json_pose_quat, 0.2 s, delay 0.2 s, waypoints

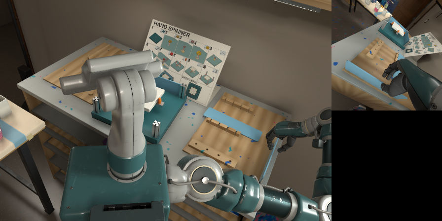R 300 -559 958, 0 1 -100, 62 79 1, 16, tips 15 31 124, 24 62 125, 6 62 125, -10 40 66, -21 39 59. Base. Camera -275 -7 1708, 72 -14 -68, -11 -99 9
{"arm": {"position": [0.300, -0.559, 0.958], "rotation": [0.001, 0.327, 0.945, 0.003], "gripper": 0.016, "thumb": [0.015, 0.031, 0.124], "index": [0.024, 0.062, 0.125], "middle": [0.006, 0.062, 0.125], "ring": [-0.010, 0.040, 0.066], "little": [-0.021, 0.039, 0.059]}, "base": [0.000, 0.000, 0.000]}

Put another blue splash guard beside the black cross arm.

{"arm": {"position": [0.301, -0.559, 0.952], "rotation": [0.000, 0.324, 0.946, 0.001], "little": [-0.021, 0.039, 0.058]}, "base": [0.000, 0.001, 0.001]}
